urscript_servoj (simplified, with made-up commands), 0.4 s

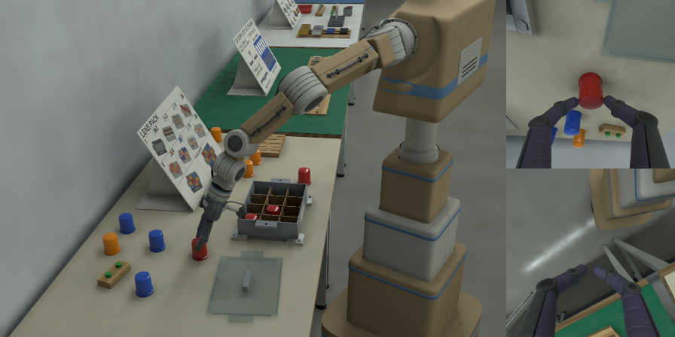R joints 90 54 -122 129 -64 -20 83, 250 -321 96, 0 1 -100, 21 98 1, 8, tips 0 -13 146, 0 12 146. L joints 68 77 -120 56 -21 9 35, 311 751 53, 31 26 -92, -64 77 0, 37, tips 0 28 146, 0 -26 146. Torso joints 592. Base. Camera -597 1677 933, 54 -70 -46, -80 -59 -4
right: servoj([1.5707, 0.9391, -2.1273, 2.2511, -1.1087, -0.3447, 1.4433])
right: rq_move(238)
right: set_thumb([0.000, -0.013, 0.146])
right: set_index([0.000, 0.012, 0.146])
left: servoj([1.1912, 1.3429, -2.0991, 0.9710, -0.3591, 0.1559, 0.6180])
left: rq_move(179)
left: set_thumb([0.000, 0.028, 0.146])
left: set_index([0.000, -0.026, 0.146])
set_torso([0.592])
set_base([0.000, 0.000, 0.0000])

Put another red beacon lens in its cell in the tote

right: set_index([0.000, 0.012, 0.147])
left: servoj([1.3137, 1.4244, -2.0665, 1.0628, -0.4891, 0.1073, 0.5329])
left: rq_move(187)
left: set_thumb([0.000, 0.027, 0.146])
left: set_index([0.000, -0.024, 0.146])
